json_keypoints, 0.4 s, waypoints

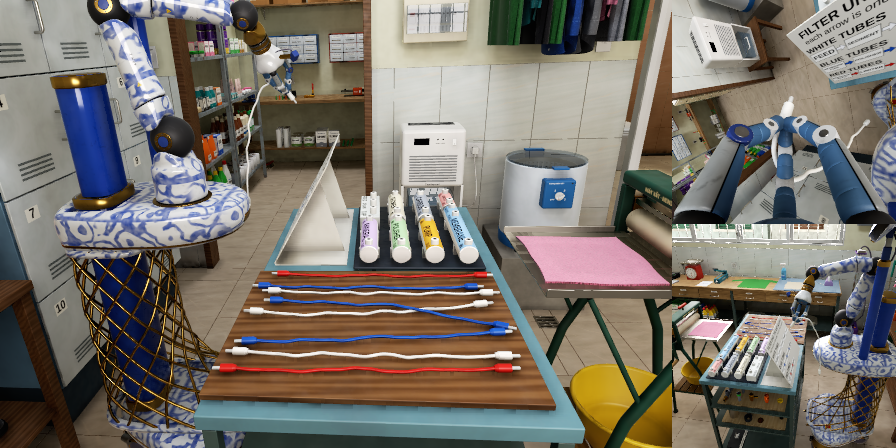R 327 242 1219, 27 57 -78, -70 -44 -56, 0, tips 0 -8 148, 5 3 147, -8 6 148. Base. Camera 598 -1179 1345, -9 92 -37, 100 8 -4
{"arm": {"points": [295.1, 173.1, 1312.7, 334.1, 245.9, 1225.1, 320.0, 237.2, 1213.9], "thumb": [0.0, -7.8, 147.7], "index": [4.9, 3.2, 146.9], "middle": [-7.7, 6.5, 148.4]}, "base": [0.0, 0.0, 0.000]}

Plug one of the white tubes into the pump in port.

{"arm": {"points": [295.6, 172.6, 1312.8, 334.4, 245.5, 1225.1, 320.4, 236.8, 1213.9], "thumb": [0.0, 0.0, 143.5], "index": [-2.7, -1.5, 142.1], "middle": [2.9, -1.7, 142.1]}, "base": [-0.2, 6.3, 0.000]}
